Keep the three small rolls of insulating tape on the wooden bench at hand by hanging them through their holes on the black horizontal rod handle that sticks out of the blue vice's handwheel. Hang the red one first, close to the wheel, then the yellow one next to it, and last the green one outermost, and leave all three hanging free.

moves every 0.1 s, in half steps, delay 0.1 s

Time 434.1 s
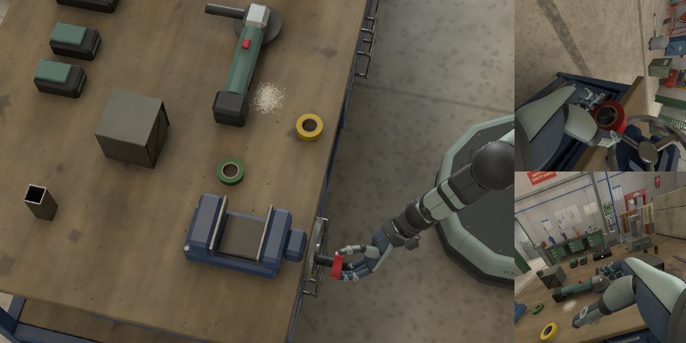C565 R552879551438538431425498566081t513490603i518589604m503590605r489590602e640842617 L518942399403485480505411546055t513494605i518426605m503427605r490432602e588859416

L468500509
L479502508
L487502507
hold
hold
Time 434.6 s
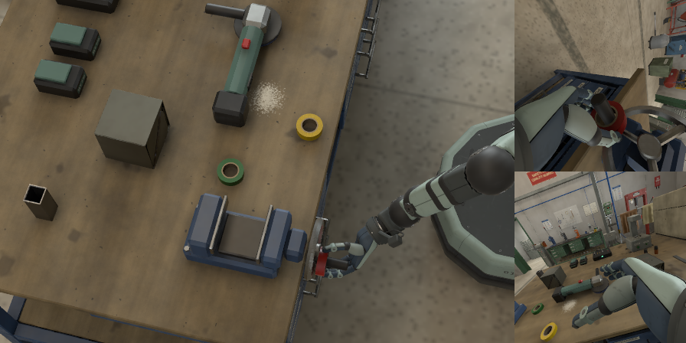C565 R552879551438538431425498566081t513490603i518589604m503590605r489590602e640842617 L510943400403485480505411546055t513494605i518426605m503427605r490432602e587863416

hold
Lt501491500i499506500m500503500
Lt499500500i500501500m500501500
Lt500501500i500499500m500499500r500499500
L502498501
Lt501500500i500499500m500499500r500498500
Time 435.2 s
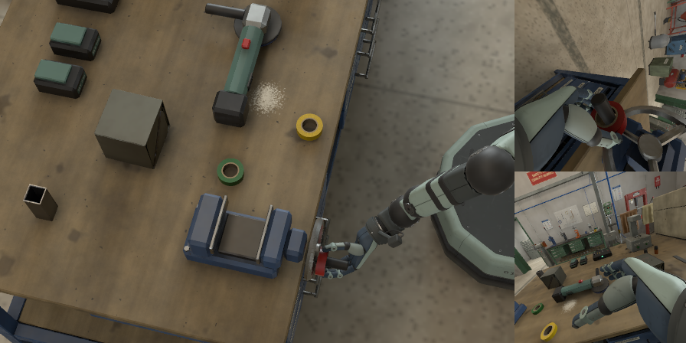C565 R552879551438538431425498566081t513490603i518589604m503590605r489590602e640842617 L511943401403485480505411546058t512496605i518424605m503426605r490431602e586863416

Lt500501500i500499500m500498500r500498500
Lt500505500i500495500m500494500r500494500
Lt500507500i500493500m500494500r500490500
Lt500505500i500495500r500490500
Li500499500
L513498500i500502500
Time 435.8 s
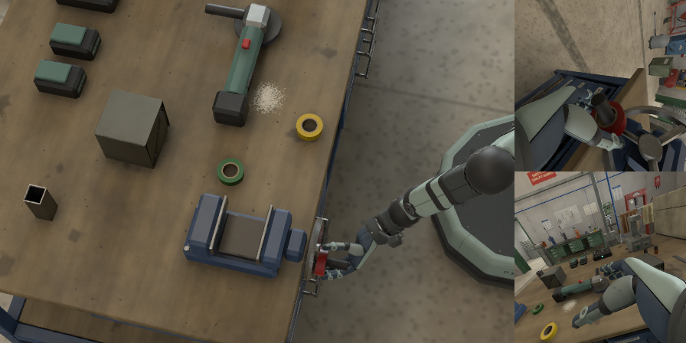C565 R552879551438538431425498566081t513490603i518589604m503590605r489590602e640842617 L511943400403485481505411546071t513502605i518417605m503419605r490421602e586863416

L529498494
L552498489e508482500
L572496484e506476508
L576496484
L565498485
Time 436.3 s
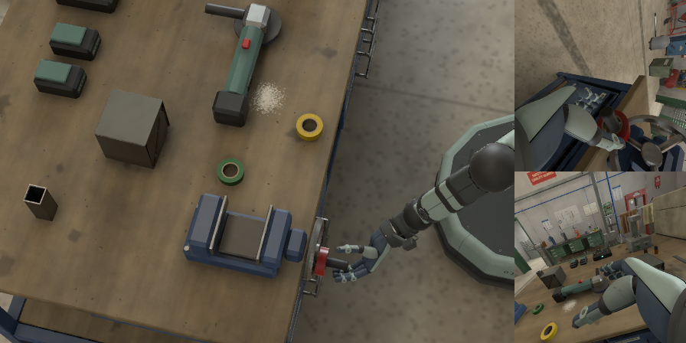C565 R552879551438538431425498566081t513490603i518589604m503590605r489590602e640842617 L520943398403485481504411546071t513503605i518419605m503419605r490419602e588860416

L545498489
hold
hold
hold
hold
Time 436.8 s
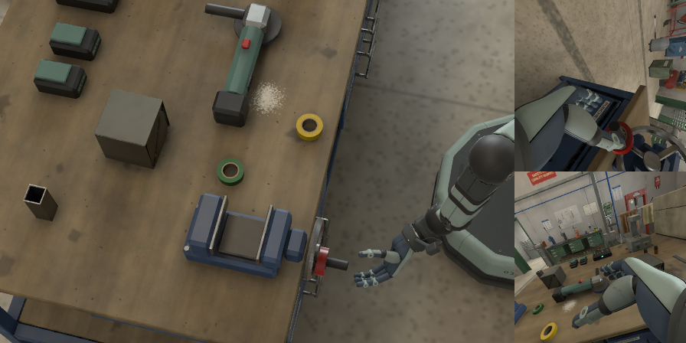C565 R552879551438538431425498566081t513490603i518589604m503590605r489590602e640842617 L529943396403485481505412546071t513503605i518419605m503419605r490419602e587858418

L504496516495506494500t500504500i500496500m500496500r500496500
L505492533491512489500t500505500i500494500m500494500r500494500
L504488547484516483500
L505486558482520478500
L502484561480522477500t500501500e492464546
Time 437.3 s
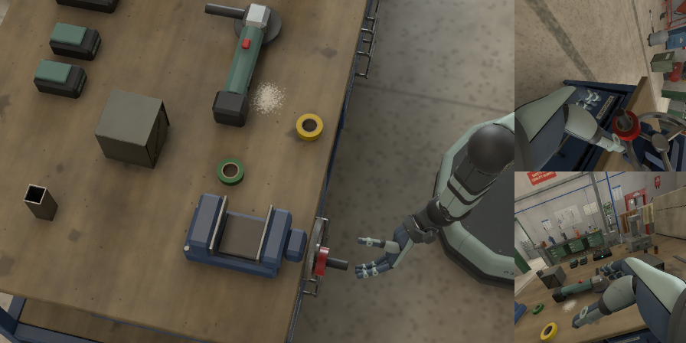C565 R552879551438538431425498566081t513490603i518589604m503590605r489590602e640842617 L530942403401493490500415553080t513507604i518413605m503414605r490413602e586854422

L500484561478524476500
L495484557477526478500
L490484553479526479500
L487482550479524479500
L485480550477524478500
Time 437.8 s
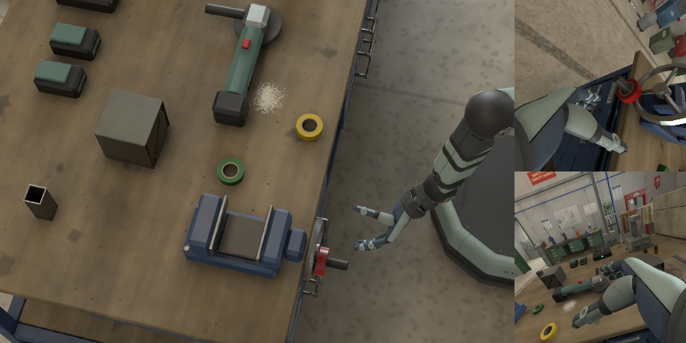C565 R552879551438538431425498566081t513490603i518589604m503590605r489590602e640842617 L528939419402515512498428569080t512508604i518413605m503413605r490413602e585845435

L485480550477524480500
L484478552477524480500
L487478555475524480500
L491476558475524480500
L492476558474524482500
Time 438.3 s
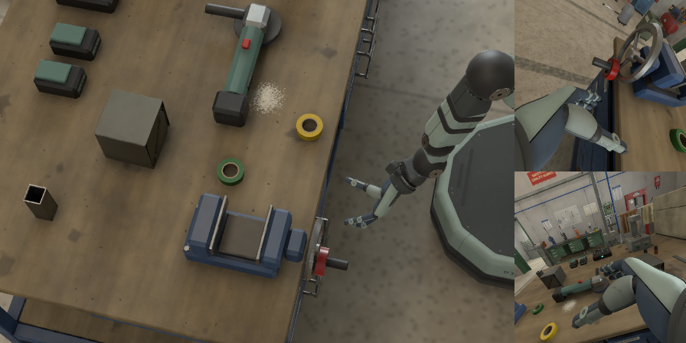C565 R552879551438538431425498567081t513490603i518589604m503590605r489590602e640842617 L524934434411537527502445583080t512508604i518413605m503413605r490413602e586837451

L492478558474522482500
L491480558474522482500
L487482561474522484500
L485488562472522483500
L480492565472520483500
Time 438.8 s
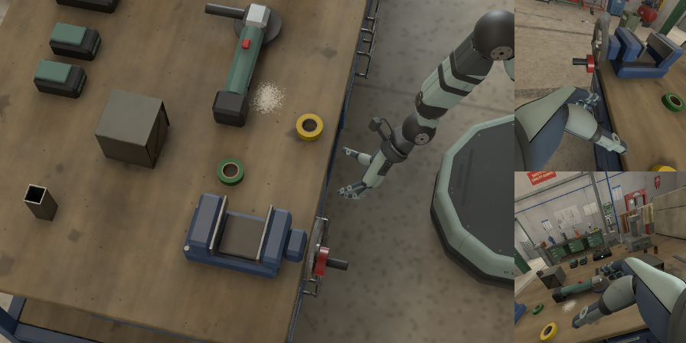C565 R552879551438538431425498566081t513490603i518589604m503590605r489590602e640842617 L521930450425558532513465593080t512508604i518413605m503413605r490413602e590832469

L475494568472520483500
L471496568470518482500
L466500569470518482500e497524556
L466502571470518482500e487528536
L463504572470516482500e480532525
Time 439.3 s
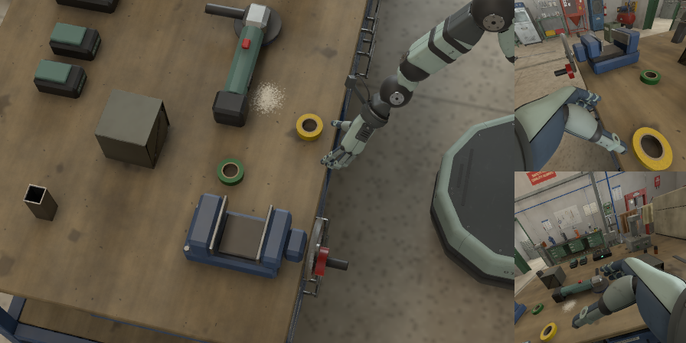C565 R552879551438537431425498567081t513490603i518589604m503590605r489590602e640842617 L514930468442578525526489596080t512508604i518413605m503413605r490413602e592836487

L464506570470514482500e475538526
L471508560475514486500e476540524
L480508546480512490500e480536519
L487504527487506494500e484526510
L494502513494502498500e489516503
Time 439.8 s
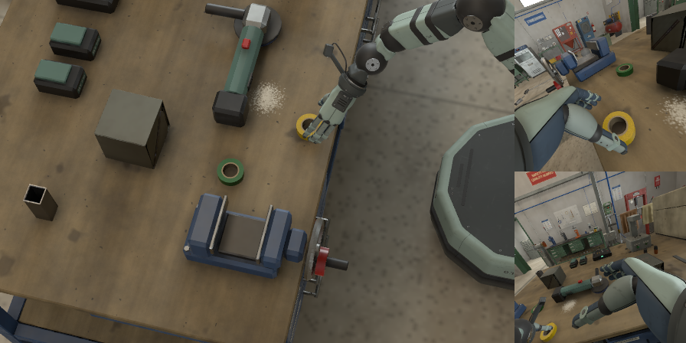C565 R552879551438537431425498566081t513490603i518589604m503590605r489590602e640842617 L506932484455589511537507593080t512508604i518413605m503413605r490413602e587844493

L499500502e492508498
hold
hold
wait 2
L501500496
hold
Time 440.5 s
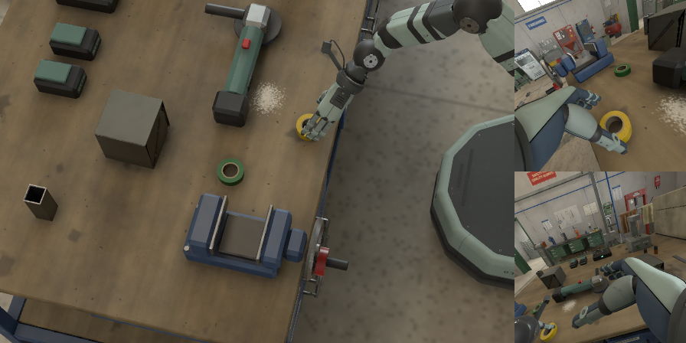C565 R552879551438537431425498566081t513490603i518589604m503590605r489590602e640842617 L506932485456589510537508593080t512508604i518413605m503413605r490413602e586846493

L501500496
hold
hold
hold
L499518497t500499500i500502500r500503500
L495536496500502500500t500495501i500503501m500501500
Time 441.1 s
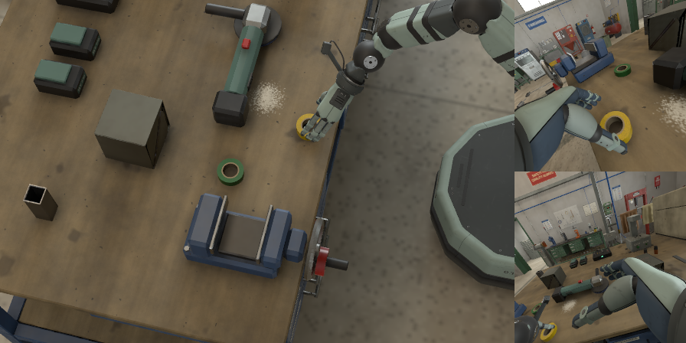C565 R552879551438537431425498566081t513490603i518589604m503590605r489590602e640842617 L506933485455589510537508593080t512508604i518414605m503413605r490413602e586846493

L494544498t500499500i500501500r500501500
L494540498t500497501i500502500r500501500
L499528497t500491502i500506501m500503500
L501516498t500501500i500498499m500502500
Lt500498500m500501500
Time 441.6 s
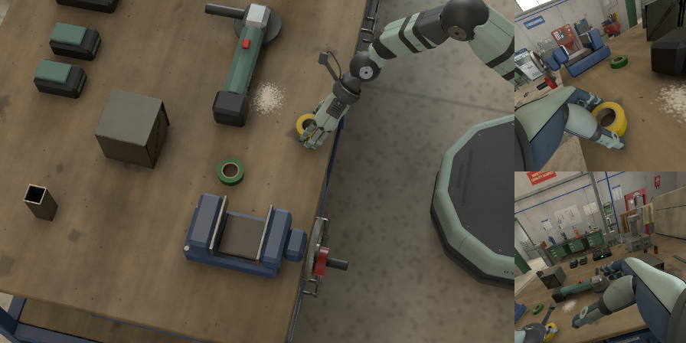C565 R552879551438537431425498566081t513490603i518589604m503590605r489590602e640842617 L504943484456589510538508592069t513501606i517422607m503415605r490416602e581853493

Lt500493500i500497499m500502500
Lt500484501i500503500m500504500
Lt500486501i500504501
Lt500511498i500497499m500498500
Lt500514497i500492497
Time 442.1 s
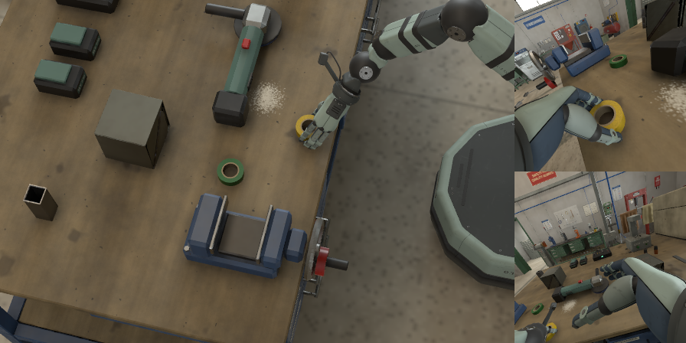C565 R552879551438537431425498566081t513490603i518589604m503590605r489590602e640842617 L504943484456589510538508592061t513494606i517422607m503419605r490416602e581854493

Lt500511498i500490497m500502500r500502500
Lt500503499m500508500r500505500
L503500499i500494498m500511500r500509500
Lt500498500i500497499m500504500r500504500
Lt500490502i500502501m500499500r500502500
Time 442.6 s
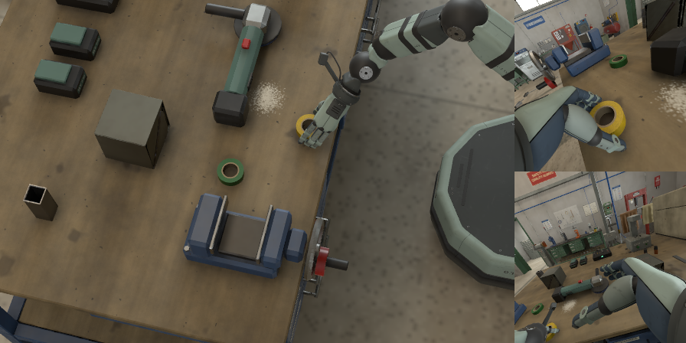C565 R552879551438537431425498566081t513490603i518589604m503590605r489590602e640842617 L504943484456589510538508592071t513505604i517416606m503425605r490422602e581854493

Lt500483501i500507501m500500499r500502500
Lt501480501i500509502m500503500
Li500507501
L501496496t500489499i500506500m500506500r499504500
L506484487505496506500m500507500
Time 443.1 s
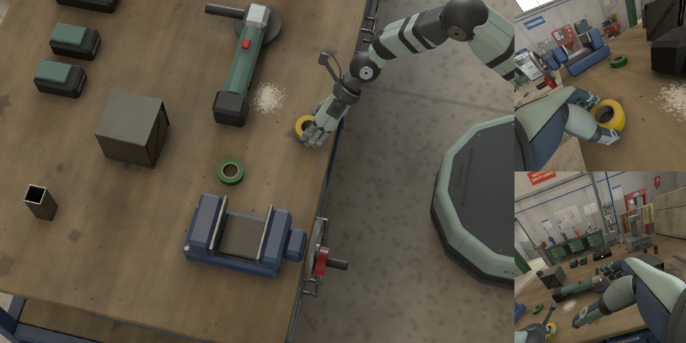C565 R552879551438537431425498566081t513490603i518589604m503590605r489590602e640842617 L504943484456589510538508592057t513492606i517422607m503424605r490423602e581854494

L508468475511492512500r500502500
L515458459517488518500t500488499i500505500m500508499r500501500
L521456446522484524500t500487499i500506500r500501500
L524464434524482524500r500502500
L524474428525482522500
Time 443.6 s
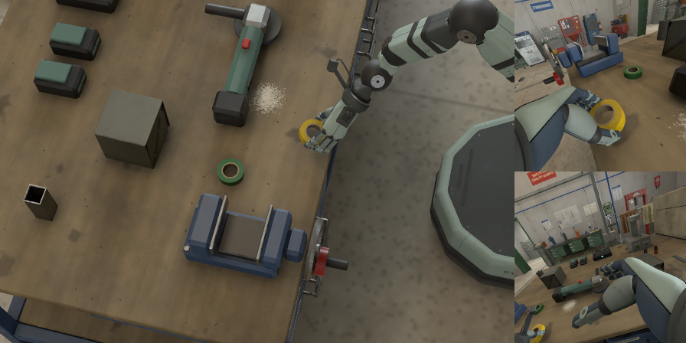C565 R552879551438537431425498566081t513490603i518589604m503590605r489590602e640842617 L507934475442580517528500596055t513493605i517424606m503425605r489426602e583845486

L525486424525482522500
L528496423525482522500
L532504422523482522500t500485498m501508499r500501500
L533508420523480522500
L532512422525480520500
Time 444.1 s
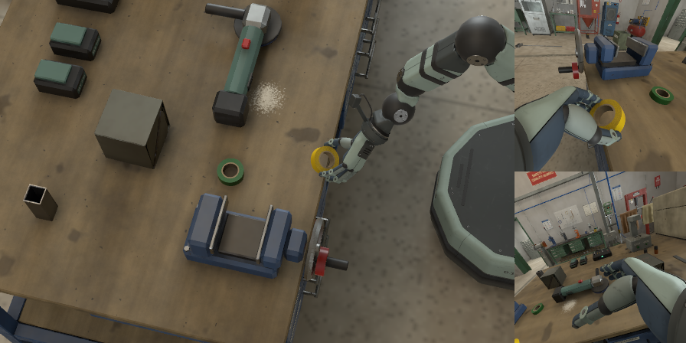C565 R552879551438537431425498566081t513490603i518589604m503590605r489590602e640842617 L513932455424562522513483598055t513492605i517424606m503425605r490428602e583839471

L532516424525482520500
L532518424525482522500
L531518426523480522500
L533518428523480522500
L534518431522482524500
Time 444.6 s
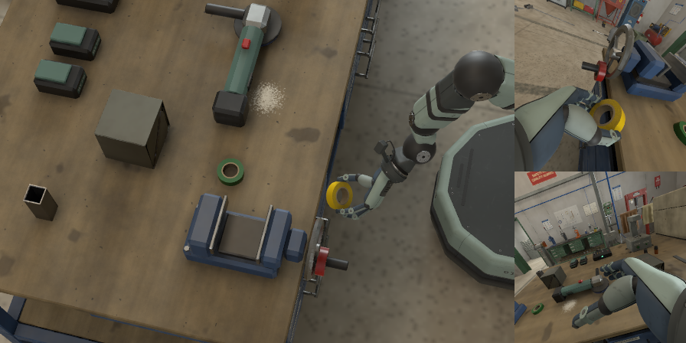C565 R552879551438538431425498566081t513490603i518589604m503590605r489590602e640842617 L521936435411541519502462593055t513492605i517424606m503425605r490428602e581842454

L537516434522482524500e497526441
L538516436522480524500e499528443
L540516439522480524500e503526442
L537514440522480524500
L532512443520480523500
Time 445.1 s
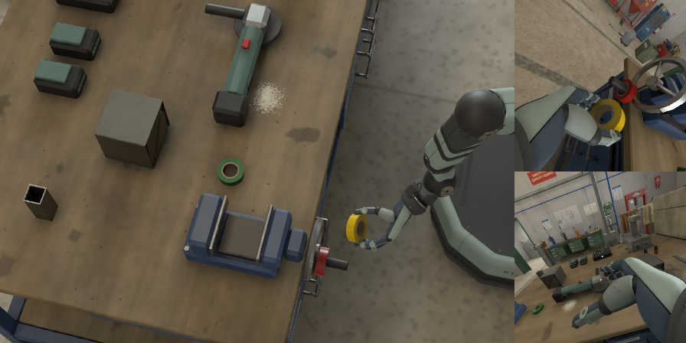C565 R552879551438538431425498566081t513490603i518589604m503590605r489590602e640842617 L530940417402517508497444583055t513492605i517424606m503425605r490428602e581849437

L525510447520482525500
L515506450520482525500
L505502451519482527500
L494502452521484527500
L484502455519486527500
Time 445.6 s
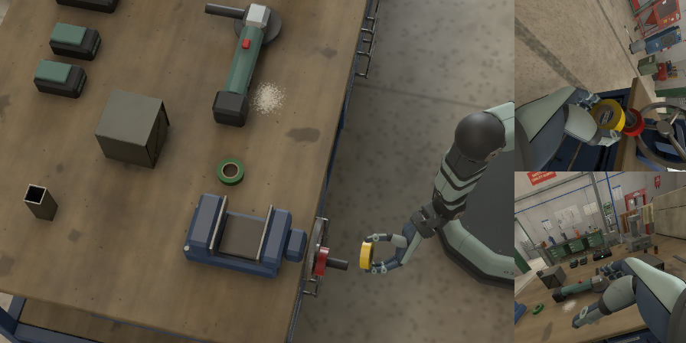C565 R552879551438538431425498566081t513490603i518589604m503590605r489590602e640842617 L534942403400494492499429570055t513492605i517424606m503425605r490428602e581855429

L480500462516490522500
L482500471514492517500
L488498484507496511500
L495496494505498506500
L501496498
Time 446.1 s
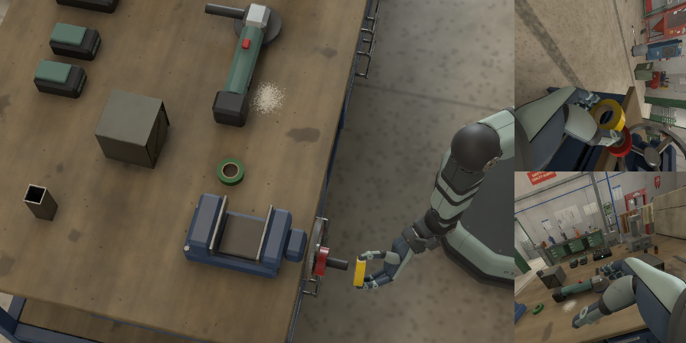C565 R552879551438538431425498566081t513490603i518589604m503590605r489590602e640842617 L529942395404480484506421561055t513492605i517424606m503425605r490428602e580860426

hold
L502498501
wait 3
L503498503
hold
L503496503
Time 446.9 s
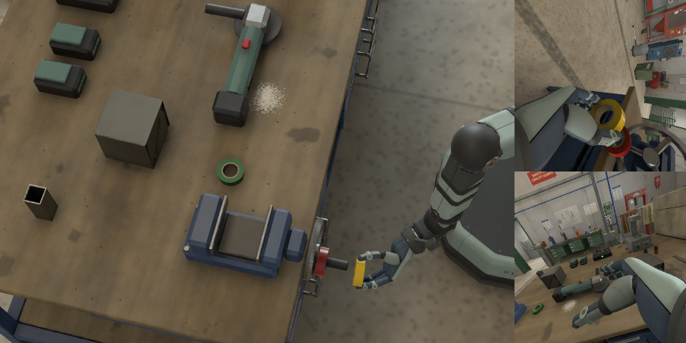C565 R552879551438538431425498566081t513490603i518589604m503590605r489590602e640842617 L529942395404479483506421561055t513492605i517424606m503425605r490428602e580860426

hold
hold
L499498502
L490498505499506497500
L476496509497512495500e473500548
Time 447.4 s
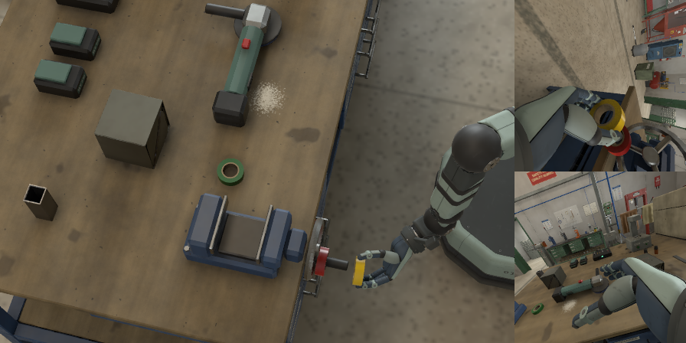C565 R552879551438538431425498566081t513490603i518589604m503590605r489590602e640842617 L529941395403480484506421561055t513492605i517424606m503425605r490428602e580860426

L462496515498512493500
L451498516499508496500
L455500511
L464502508
L477502507
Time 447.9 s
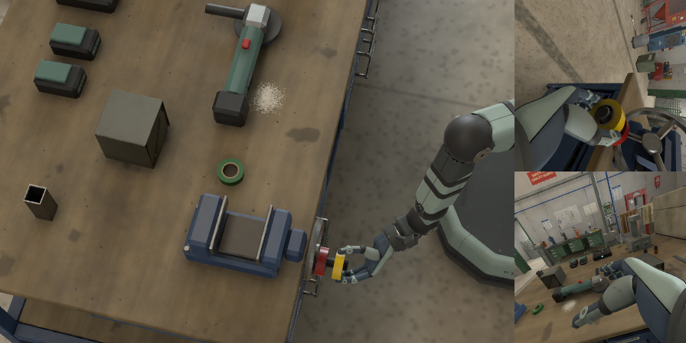C565 R552879551438538431425498566081t513490603i518589604m503590605r489590602e640842617 L518942398402483491508421561055t513492605i517424606m503425605r490428602e577860431

L486502506
L495502503
hold
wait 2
L502500501t500492500i500503500m500504500
Lt500499500i500499500m500499500
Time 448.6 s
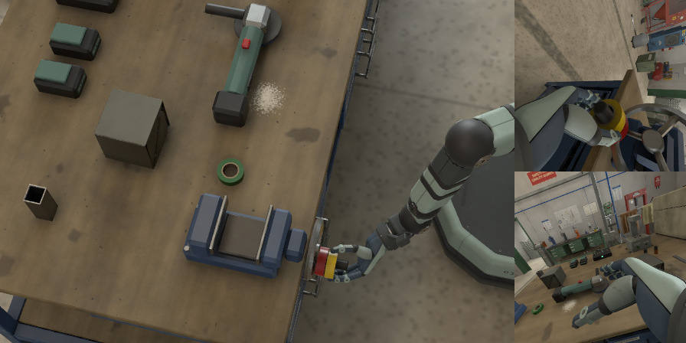C565 R552879551438538431425498566081t513490603i518589604m503590605r489590602e640842617 L515942399402483491508421561055t513493605i518424606m504426605r490428602e578862429

Lt500501500r500499500
Li500499500m500499500
Li500499500m500499500r500498500
Lt499500500i500498500m500498500r500498500
Lt499505500i500495500m500495500r500494500
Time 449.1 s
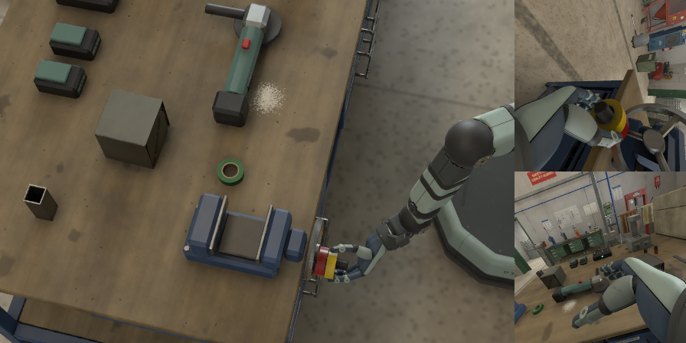C565 R552879551438538431425498566081t513490603i518589604m503590605r489590602e640842617 L515943399402483491508421561059t514495605i518423606m504424605r490427602e578862429

Lt499509500i500494500m500495500r500492500
Lr500493500
Lt500503499
L509498499
L522498496t500499500i500501499
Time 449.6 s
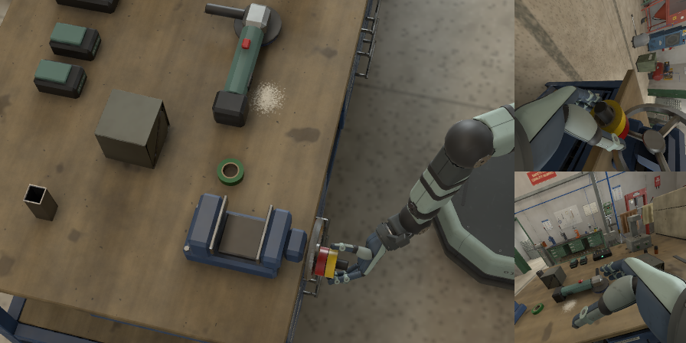C565 R552879551438538431425498566081t513490603i518589604m503590605r489590602e640842617 L515943399402483491508421561073t512503605i518416606m503419605r489419602e578862429

L538498493i500502499
L554496489i500502499e487498527
L557496486e481504536
L550496488e482510532
L534498492
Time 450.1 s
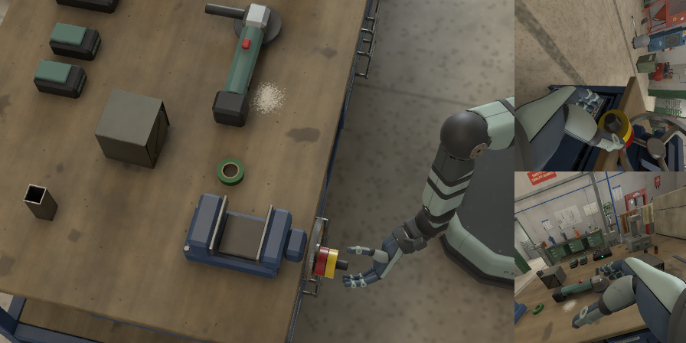C565 R552879551438538431425498566081t513490603i518589604m503590605r489590602e640842617 L524943397402483491508421561071t512503605i518419605m503419605r489418602e575861434

hold
L506498500
hold
hold
L505500518495506494500t500503500i500496500m500497500r500497500
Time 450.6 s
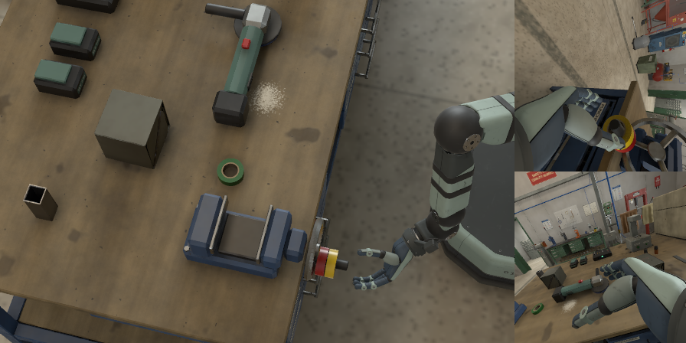C565 R552879551438538431425498566081t513490603i518589604m503590605r489590602e640842617 L529943396402483491508421561071t512503605i518419605m503419605r489418602e574863437

L507502538490510486500t500505499i500494500m500494500r500494500
L508500557485516481500m500495500r500495500
L507496567482520478500
L499490571478522476500
L491482570478524476500e504464562
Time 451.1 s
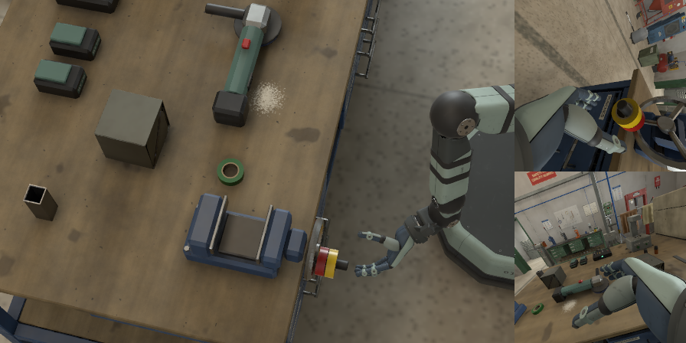C565 R552879551438538431425498566081t513490603i518589604m503590605r489590602e640842617 L530943407400496503505427568080t512507604i518413605m503414605r489413602e572860446

L486474567479526479500e506466575
L477468566479526481500e512466575
L470462564478526483500e520462571
L467460561476526484500
L462462555476526484500
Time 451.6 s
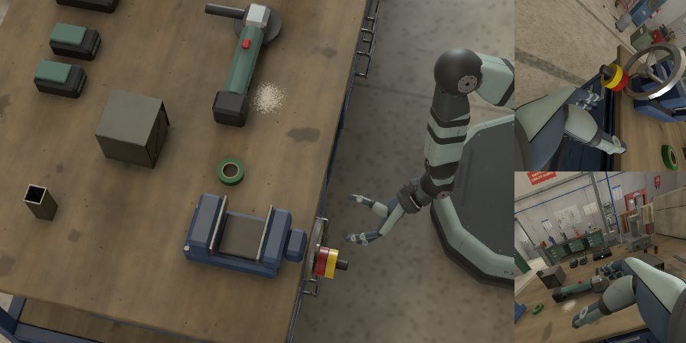C565 R552879551438538431425498567081t513490603i518589604m503590605r489590602e640842617 L524937426405517524509441580080t512507604i518413605m503413605r489413602e575850463

L457464552475526486500
L452468548475526486500
L447474544473526485500e515496546
L440478538473524485500e506506542
L436484532473524485500e498514533
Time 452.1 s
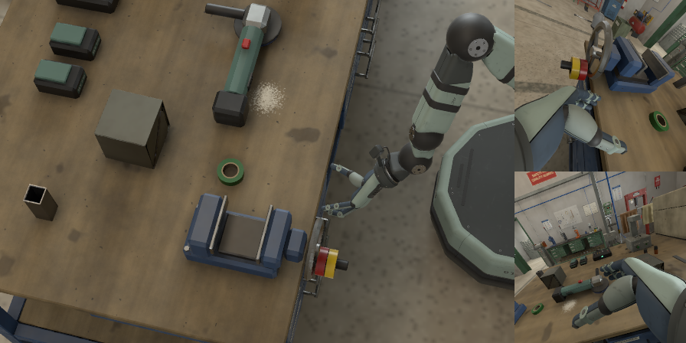C565 R552879551438538431425498566081t513490603i518589604m503590605r489590602e640842617 L512929440416538539523459588080t512507604i518413605m503413605r489413602e581844477

L429490528473524485500
L425496525471522485500
L422498522471522485500
L421502520471522485500
L420506515473522487500
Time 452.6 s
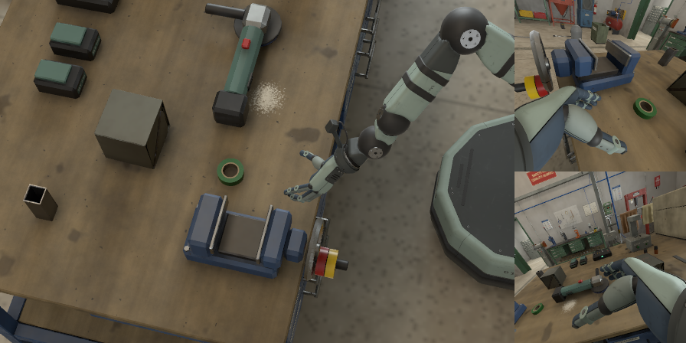C565 R552879551438538431425498567081t513490603i518589604m503590605r489590602e640842617 L493928448432560542537478590080t512507604i518413605m503413605r489413602e579850483

L421508513473522487500
L423508514471522487500
L424506514470522489500
L428504517472522489500
L432502517472522489500
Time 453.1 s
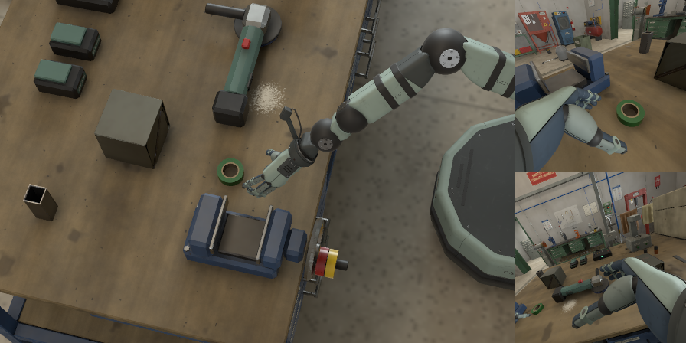C565 R552879551438538431425498566081t513490603i518589604m503590605r489590602e640842617 L472931452449578536554496584080t512507604i518413605m503413605r489413602e571863479

L447502515475520492500
L462502514480516496500
L479498508488508498500
L492496504494504500500
hold
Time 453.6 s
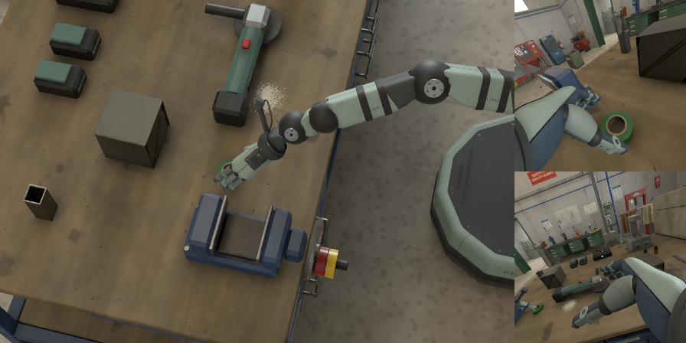C565 R552879551438538431425498566081t513490603i518589604m503590605r489590602e640842617 L460933455460588526566508575080t512507604i518413605m503413605r489413602e566877471

hold
hold
L499516504t500498501i500503500m500502500r500502500
L496534507i500502500
L496544507i500502500r500502500
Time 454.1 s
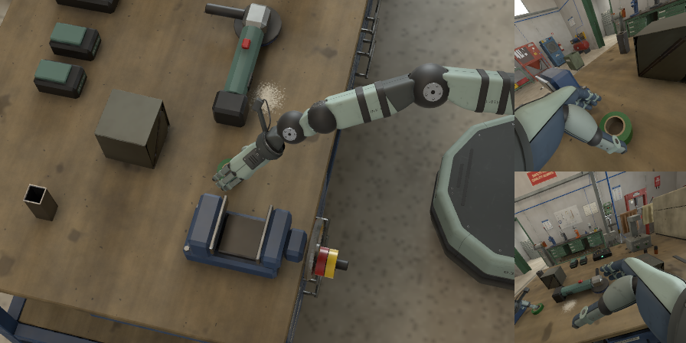C565 R552879551438537431425498566081t513490603i518589604m503590605r489590602e640842617 L459935456460588526567509574079t512507604i518415605m503414605r489414602e565879471

L498538506
L501526503
L504514501
hold
L504500499
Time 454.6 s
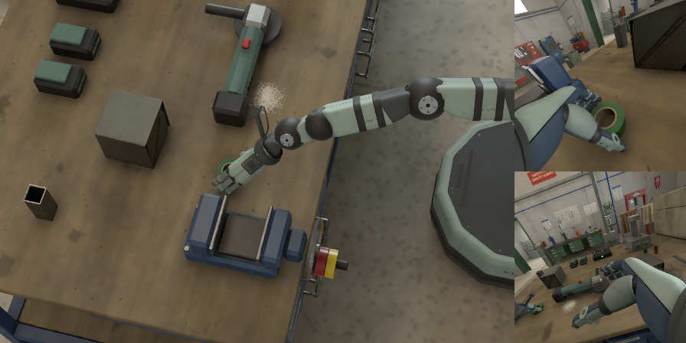C565 R552879551438538431425498566081t513490603i518589604m503590605r489590602e640842617 L458943457460588526567508574077t512506605i518416605m503415605r489415602e564887468

hold
hold
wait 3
L506496500
hold
hold
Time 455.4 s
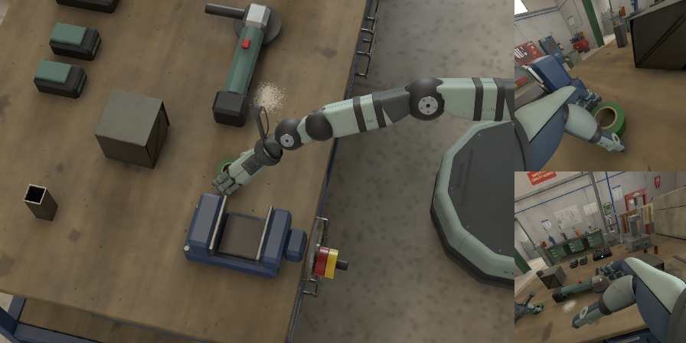C565 R552879551438538431425498566081t513490603i518589604m503590605r489590602e640842617 L458943457460588526567509574077t512505605i518416605m503415605r489415602e564887468

hold
Lt500497500i500504500m500504500r500504500
Lt500494500i500507500m500508500r500507500
Lt500491500i500510500m500510500r500510500
Lt500490500i500510500m500511500r500511500
Lt500491500i500505500m500505500r500505500
Lt500502500i500501500m500505500r500505500
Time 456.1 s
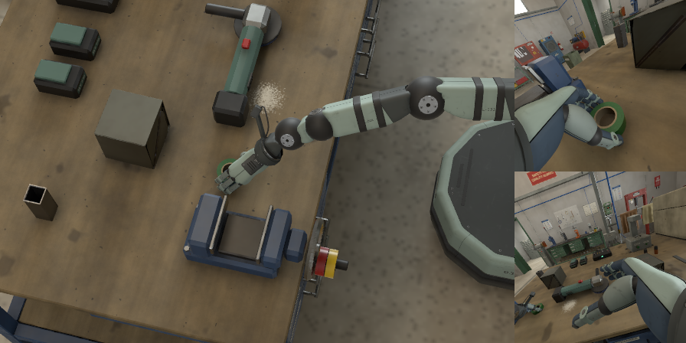C565 R552879551438538431425498566081t513490603i518589604m503590605r489590602e640842617 L458943457460588526567509574058t512497605i518426605m503426605r490425602e564887468

Lt500495500i500503500m500501500r500504500
Lt501488500i500507500m500503500
Lt501480499i500510500m500504500r500501500
Lt501482499
L507494498505498504500t501482498i499511499m500507499r500501500
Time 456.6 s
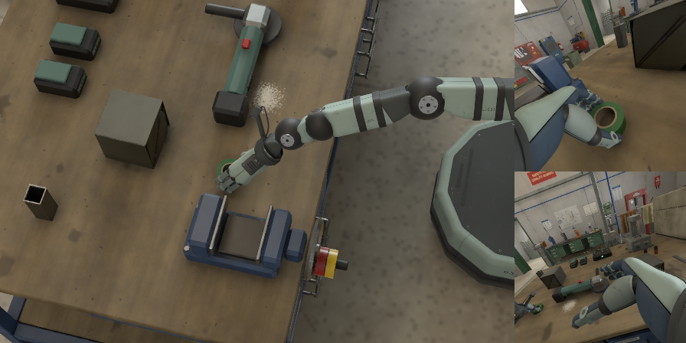C565 R552879551438538431425498566081t513490603i518589604m503590605r489590602e640842617 L458943457460588526567509574055t513495605i518427605m503426605r490430602e564887468

L513484493513496506500t501483499i499512499r500502500
L521472488520496510500r500503500
L533462483526494516500i500511500e509440524
L545460483530492518500e513436525
L554462481531490520500
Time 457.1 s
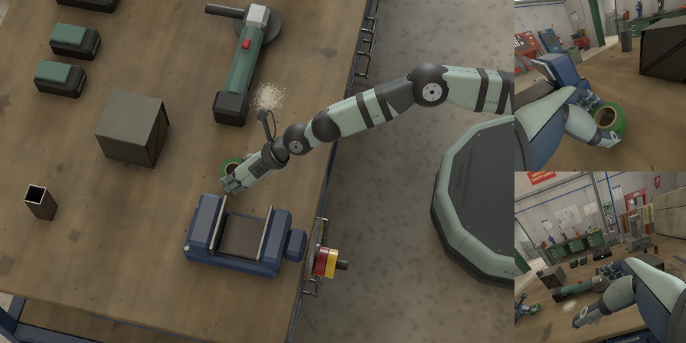C565 R552879551438538431425498566081t513490603i518589604m503590605r489590602e640841617 L461938455452580536564503577055t513495605i518428605m503427605r490432602e566877472

L561472479531490520500
L565478478530490520500
L571482480530488520500
L575486479530488520500e516460501
L577488482529488521500
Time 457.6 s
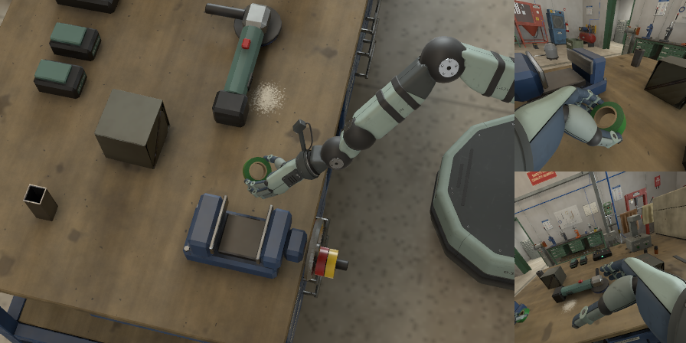C565 R552879551438538431425498566081t513490603i518589604m503590605r489590602e640842617 L476930450435558550556492582055t513495605i518428606m503427605r490432602e571860475

L576490484527486521500
L576494486528484519500
L575496488528484519500
L571498486528482519500e508484481
L568500483528478517500
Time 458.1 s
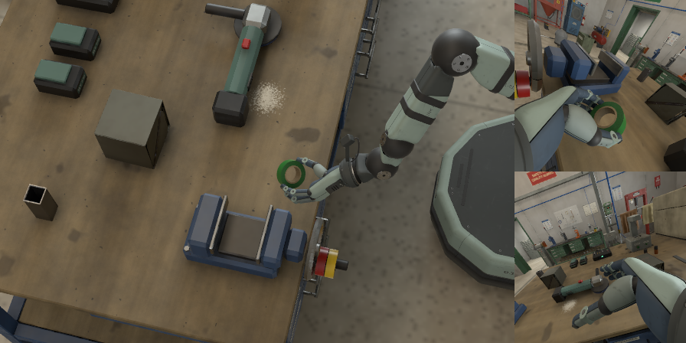C565 R552879551438538431425498566081t513490603i518589604m503590605r489590602e640842617 L495927446420531552548480586055t513495605i518428606m503427605r490432602e575852472

L565504485527478515500
L562506482526476510500
L557512478527476508500
L553516477527474506500
L550522474526474504500
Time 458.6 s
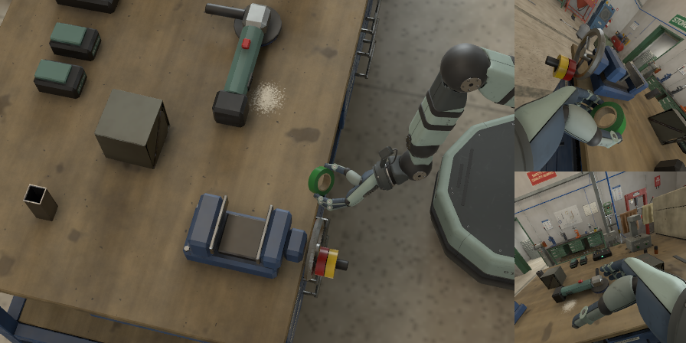C565 R552879551438537431425498566081t513490603i518589604m503590605r489590602e640842617 L512928440408509538533463587055t513495605i518428606m503427605r490432602e577847459

L545522470527474502500
L543524463527474500500
L541526456525474499500e526554395
L543530448525474499500e525552418
L543532442525472501500e525538441
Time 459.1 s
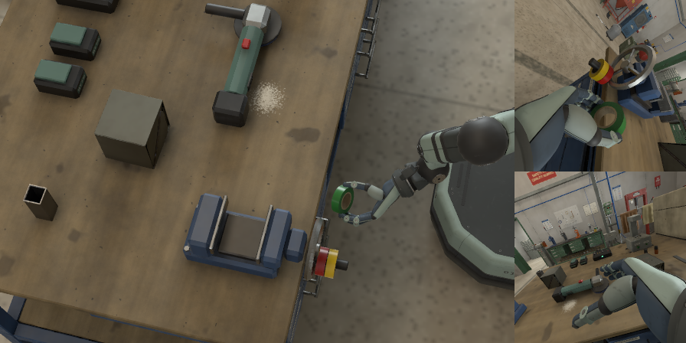C565 R552879551438538431425498566081t513490603i518589604m503590605r489590602e640842617 L523934431401501516513442581055t513495605i518428606m503427605r490432602e583857425

L542530433525472506500e521514467
L539526426524474510500e507492498
L531520420522474515500e484480531
L516514413519476520500t500483498e468484549
L498504418514482523500e471500539
